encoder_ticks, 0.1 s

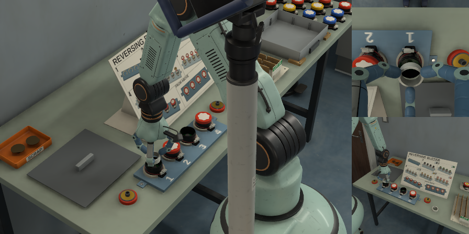R joints 8 31 128 2 17 -70, 370 -51 870, 0 0 -100, 49 87 0, 37, tips 0 -26 133, 23 14 133, -23 13 133. Torso joints 312. Base. Camera -401 899 1996, 46 -63 -62, -81 -59 1
2134,2400,3499,2074,2238,1249,37,0,-26,133,23,14,133,-23,13,133,312,0,0,2048

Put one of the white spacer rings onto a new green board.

2134,2407,3500,2066,2227,1256,22,0,-20,130,15,9,128,-14,8,128,312,0,0,2048
